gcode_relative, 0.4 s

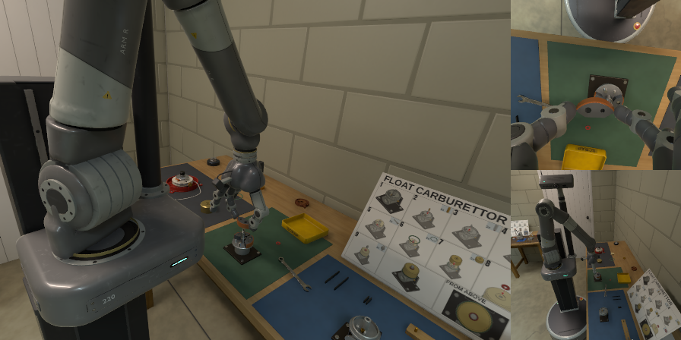R 87 345 1017, 0 6 -100, -100 4 0, 49, tips 0 -38 176, 30 99 175, 0 34 178, -30 103 173. Base. Camera 525 -127 1418, -61 70 -37, 73 68 8

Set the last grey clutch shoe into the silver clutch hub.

G91 G1 X-27.0 Y-8.2 Z-47.3 A-2.6 B0.5 C-3.3 S34.4
